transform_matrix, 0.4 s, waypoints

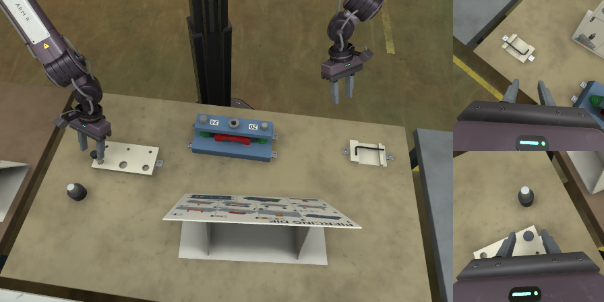R 359 -497 92, 32 -32 -89, -71 -71 0, 54. L 435 279 154, 50 8 -86, 15 -99 0, 40. Base. Camera 888 -227 902, -45 13 -89, 29 96 -1
right matrix: 0.633 -0.707 0.316 0.359 -0.629 -0.707 -0.322 -0.497 0.451 0.004 -0.893 0.092; gripper: 0.054
left matrix: 0.854 0.152 0.498 0.435 0.132 -0.988 0.076 0.279 0.504 0.001 -0.864 0.154; gripper: 0.040
base: 0.000 0.000 0.000

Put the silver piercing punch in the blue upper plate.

right matrix: 0.633 -0.706 0.317 0.360 -0.629 -0.708 -0.321 -0.499 0.451 0.004 -0.893 0.082
left matrix: 0.853 0.152 0.499 0.434 0.133 -0.988 0.075 0.279 0.504 0.002 -0.864 0.154
